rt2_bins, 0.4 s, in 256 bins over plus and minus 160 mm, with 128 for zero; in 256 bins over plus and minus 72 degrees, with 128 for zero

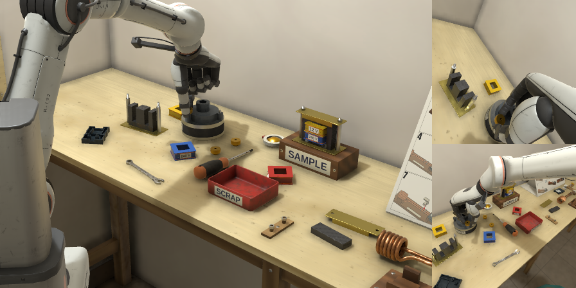R 639 -339 87, 1 -1 -100, 96 -27 1, 10, tips 22 44 176, 23 88 179, 8 62 105, -14 57 94, -30 56 85. Base. Camera -1066 -263 799, 90 -8 -43, -8 -100 1

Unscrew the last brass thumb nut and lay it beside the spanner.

0 128 127 128 128 129 158 255 129 137 126 129 120 126 128 128 123 128 128 123 129 129 123 128 128 128
